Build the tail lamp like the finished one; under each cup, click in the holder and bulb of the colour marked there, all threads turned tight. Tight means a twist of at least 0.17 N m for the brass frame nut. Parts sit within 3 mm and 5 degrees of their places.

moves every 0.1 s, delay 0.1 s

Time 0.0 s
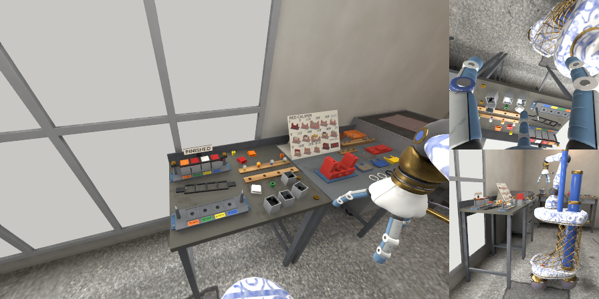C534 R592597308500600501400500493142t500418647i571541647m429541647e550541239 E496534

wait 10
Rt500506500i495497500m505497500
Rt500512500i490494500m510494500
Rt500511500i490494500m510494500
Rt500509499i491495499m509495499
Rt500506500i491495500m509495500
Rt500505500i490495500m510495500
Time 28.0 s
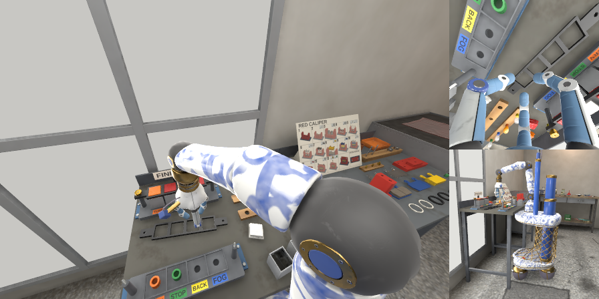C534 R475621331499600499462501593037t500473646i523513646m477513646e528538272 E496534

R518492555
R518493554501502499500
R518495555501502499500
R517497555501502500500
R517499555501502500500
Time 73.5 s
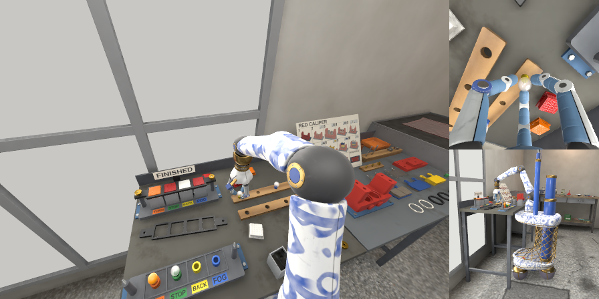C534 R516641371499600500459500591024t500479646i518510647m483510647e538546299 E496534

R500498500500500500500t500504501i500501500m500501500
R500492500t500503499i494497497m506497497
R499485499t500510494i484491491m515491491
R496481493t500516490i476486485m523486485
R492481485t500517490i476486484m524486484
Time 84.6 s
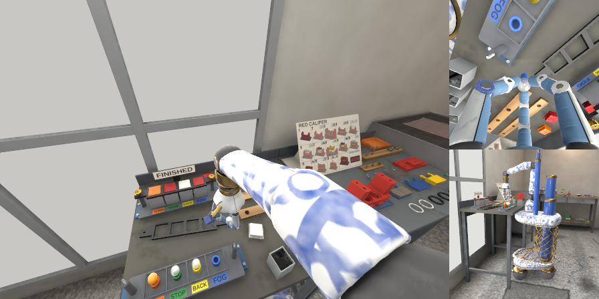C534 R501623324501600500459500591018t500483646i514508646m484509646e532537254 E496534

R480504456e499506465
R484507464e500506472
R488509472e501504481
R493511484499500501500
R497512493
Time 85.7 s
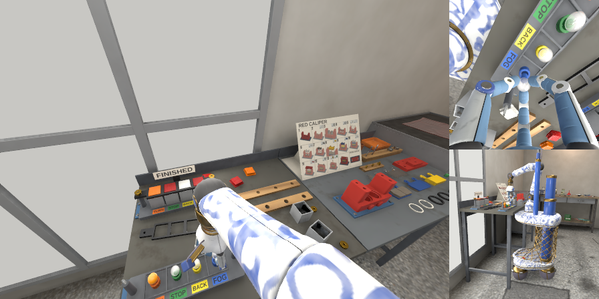C534 R492629304500600499459501591018t500483646i514508646m484508646e532540238 E496534

R499506501498500499500t500522488i474484481m526485482
R499507501t500521488
R500506501
R500507500
R500508500
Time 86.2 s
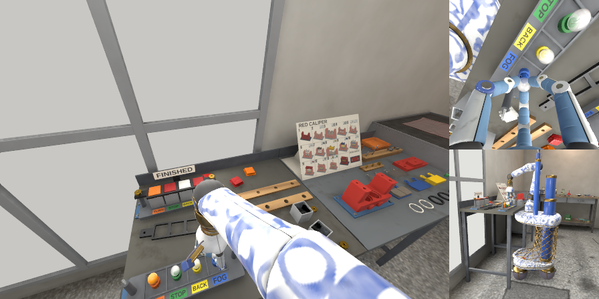C534 R492632304501600497459503591017t500484646i513508646m484509645e532539242 E496534

R500510500
R500511500
R500511500t500523487i473483479m527484480
R500514500t500525484i469482475m531483476
Rt500528482i466480471m534481473
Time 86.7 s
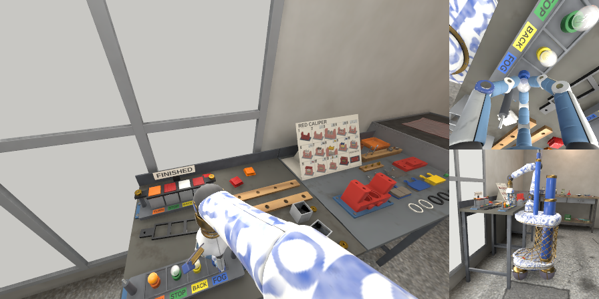C534 R492635305500600498459502591017t500483645i513508645m484508645e531539244 E496534

Rt500530481i465479470m535481472
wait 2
R500508500
R500504500
R500500500
R500498500
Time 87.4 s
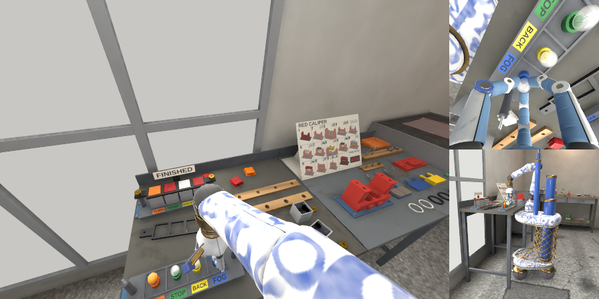C534 R492635304501600498459502591017t500484645i513508645m485508644e531539243 E496534

R500497500
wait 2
Rt500523487i472483479m528484480
Rt500508496i489494494m511494495
Rt500499500i501500500m500500501
R500497500t500499500i501501500m499501500
R500490500t500499499i501501499m499501499
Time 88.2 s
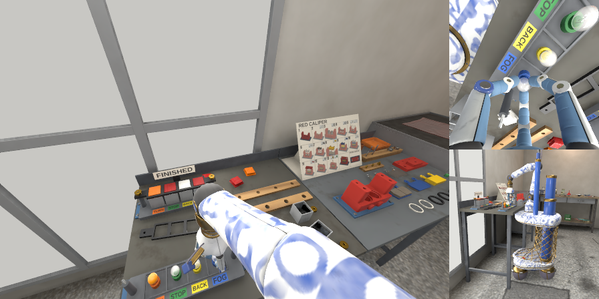C534 R492634304501600498459502591020t500482646i515509646m483509646e531539243 E496534

R501481500t500498500i501501500m499501499
R504470500t500496500i505503500m496502500
R508463501t500495501i506503501
R517464502t500495501i506502501m497502501
R526471503i504501501m498501501
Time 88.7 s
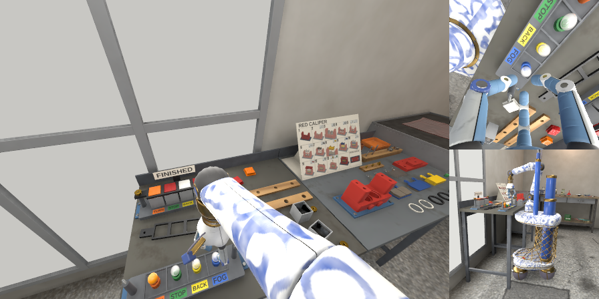C534 R495619305500600498458502591031t500477646i520512646m479512646e533541235 E496534

R537481504500500500500t500498501m498501501
R545491505
R552503505t500499500
R554512506501500499500
R553520506
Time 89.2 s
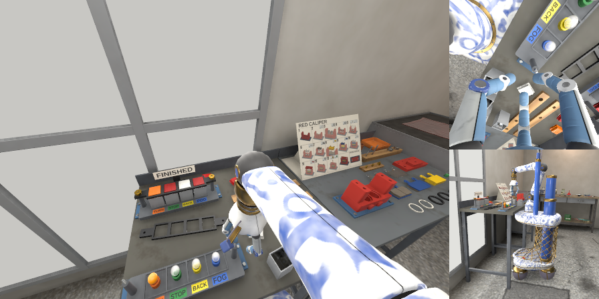C534 R516615307499600498458501591035t500475647i522513647m478513646e534543230 E496534

R549524505
R542525504
R534524503
R523521502501500499500
R514518502
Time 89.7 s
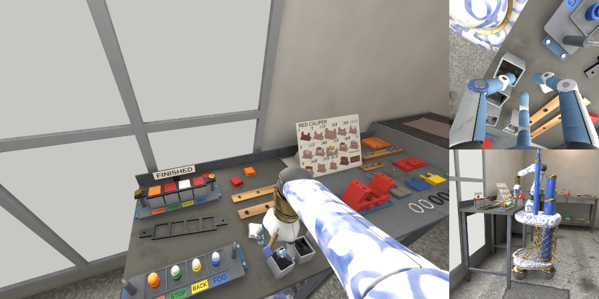C534 R538627310499600500458500591035t500474646i522513647m478513646e535542232 E496534

R507511501
hold
hold
hold
R499508500t500502500i498499500m502499500
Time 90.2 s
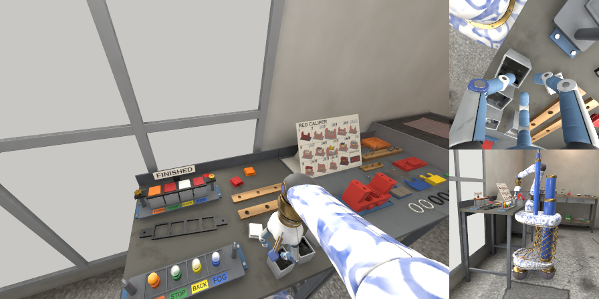C534 R540630310500600500458500591035t500474646i522513647m478513646e535541233 E496534

R499515500500499500500t500504500i496498500m504498500
R499515500t500504500m504498500
R500510500t500504500i496497500m504498500
R500506500t500504500i496497500m504498500
Rt500504500i496497500m504498500
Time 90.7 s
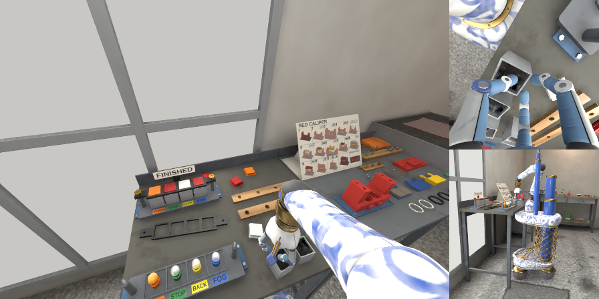C534 R540636310500600500458500591025t500479646i518510647m482510647e535541236 E496534

Rt500504500i495498500m504498500
R500500500t500504500i495498500m504497500
Rt500504500i495498500m504497500
Rt500504500i495497500m504497500
Rt500504500i495497500m505498500
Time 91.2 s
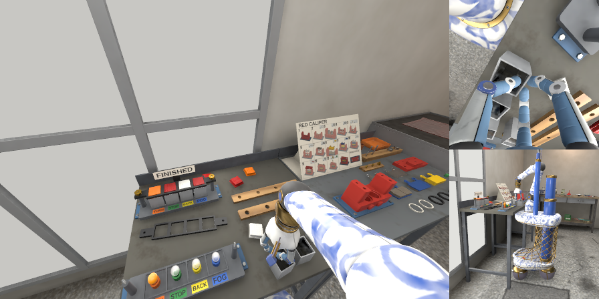C534 R540636310500600500458500591012t500485646i511507647m488507647e535541236 E496534

Rt500504500i495497500m505498500
Rt500505500i495497499m505498499
R500498500t500499500i499499499m505497500
R500491500t500501499i497498498m502498499
R499483500t500508496i490493494m508494495
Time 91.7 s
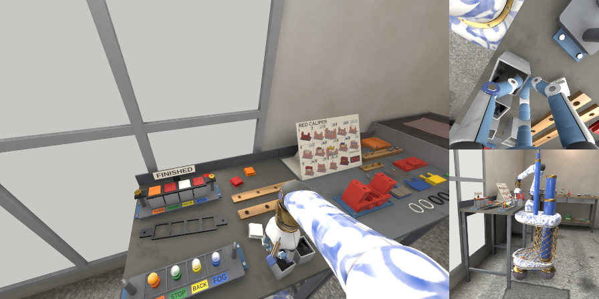C534 R540636310500600500458500591004t500488647i507505647m493505648e535541236 E496534

R494472500t500515493i483490489m515491489
R488463500500501499500t500518490i479488485m519489485
R478458501500502499500
R469458501500503499500t500516491m519489486
R462462501500503499500
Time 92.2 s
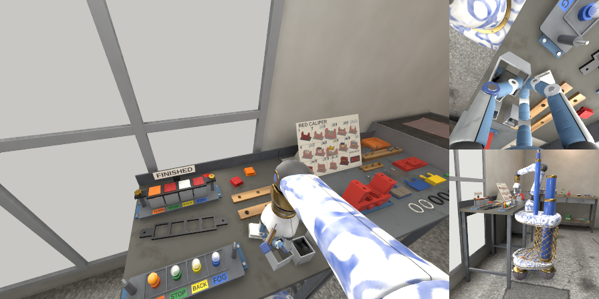C534 R533619310501600501459500591000t500490646i505504646m494504646e534543230 E496534

R457467500500503499500e494499503
R452473501499504500500
R449479501499504500500
R448488501500504499500
R448496500500504499500
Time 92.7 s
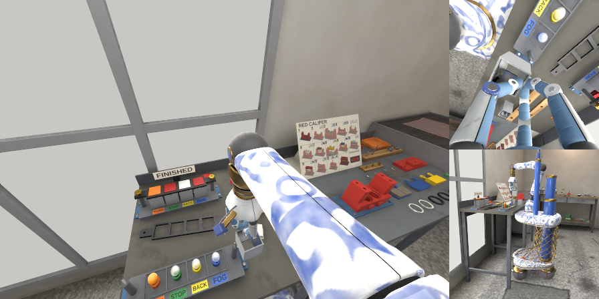C534 R509604310504600501465501594000t500490646i505504646m494504646e532542232 E496534

R455507501500503500500
R464517501500502501500
R476527500500502501500
R485535500
R493537500
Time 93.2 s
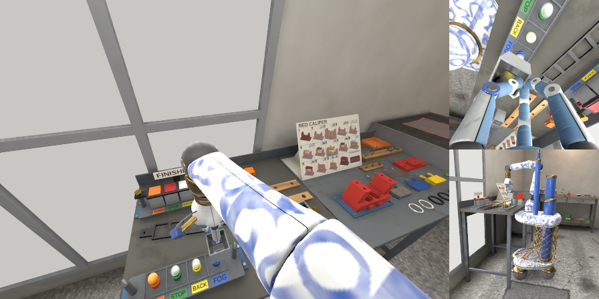C534 R491612310506600500470502595000t500490646i505504646m494504646e531539241 E496534

R497535500
R500528500
R500520500
R500510500
hold
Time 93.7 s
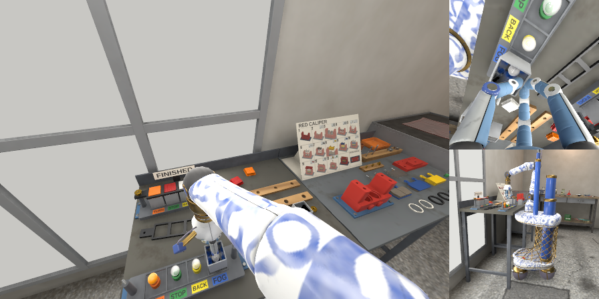C534 R489627310505600500470502595000t500490646i505504646m494504646e530538246 E496534

hold
hold
R500500501501499500500
R499500502501498501500
R499502502501499501500
R500504501
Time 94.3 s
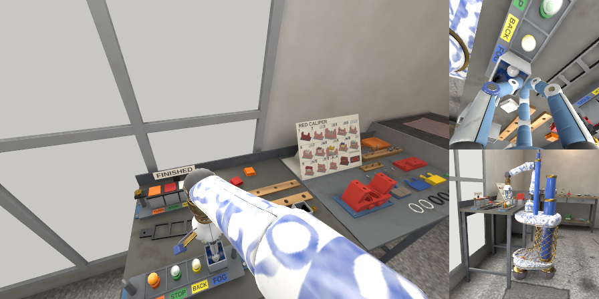C534 R489627310504600501469500595000t500490646i505504646m494504646e530538246 E496534

R500504500501500500500
R500504499
R499503497
R498502496499500500500
R499502498497500502500
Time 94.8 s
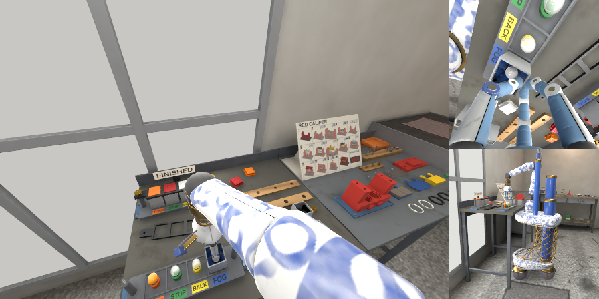C534 R489629310504600502469499595000t500490646i505504646m494504646e530538246 E496534

R501503502495500503500
R502504504494500503500
R502504504494500503500
R502503503496500502500
hold
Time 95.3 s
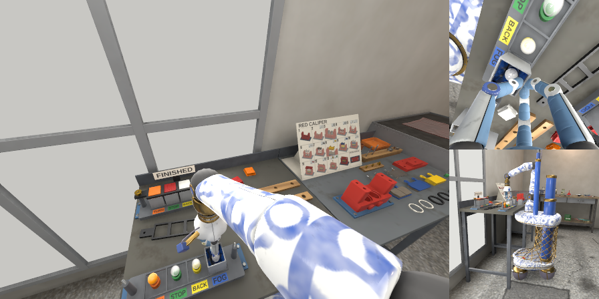C534 R489631311500600494468505595000t500490646i505504646m494504646e531538251 E496534

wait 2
Rt500508496i490493494m510494494
Rt500499500i499500500m501500500
Ri501500500m499500500
Rt500499500i501501500m499501500
R500501500t500499499i502501499m499501499
Rt500498499i502501499m498501499
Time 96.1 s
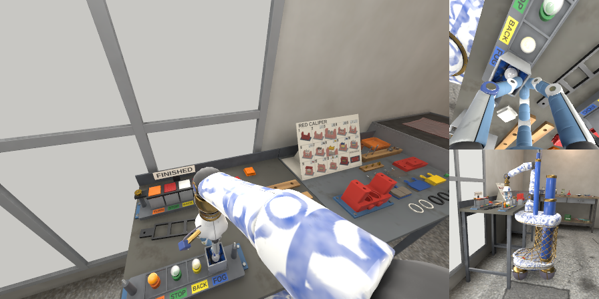C534 R489631311499600493468506595004t500488647i507505647m492505647e531537252 E496534

Rt500491500i510505500m492504500
R500498500t500489500i512506500m490505500
R501491500t500493501i510504501
R502482500
R507475501i502500500
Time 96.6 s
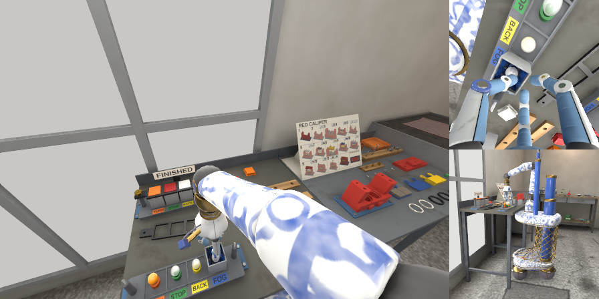C534 R490629311499600493468506595025t500478646i518511646m483510646e531538251 E496534

R515474502t500501500
R529477503501501500500
R542482504
R551489505501501499500
R555495506
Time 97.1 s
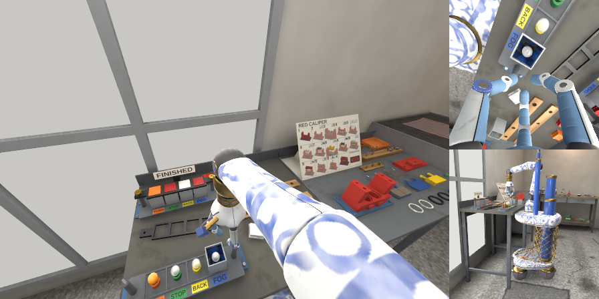C534 R503617313498600494469505595026t500479647i519510646m482511646e531539242 E496534

R557501506502500499500
R558505506e496502495
R557508506502501498500
R556511506
R555513506502501498500
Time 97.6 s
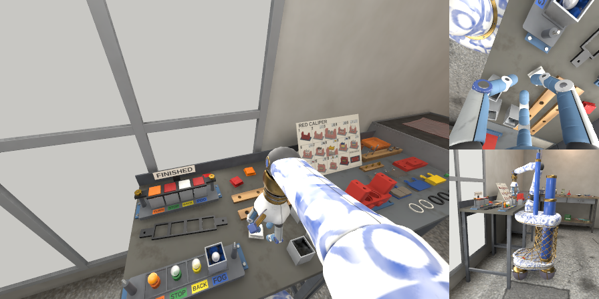C534 R533619316499600497470502595026t500479647i519510646m482511646e531540238 E496534

R554515506
R547517505
R538518504501500499500
R526518503
R516515502
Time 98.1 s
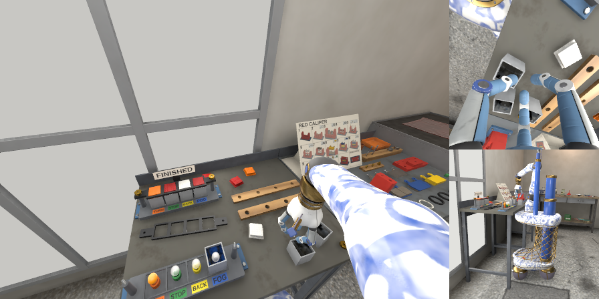C534 R556627319499600499471500596026t500479647i519510646m482511646e533538245 E496534

R508510502
hold
hold
hold
R500507500501501499500t500505500i496498500m503498500
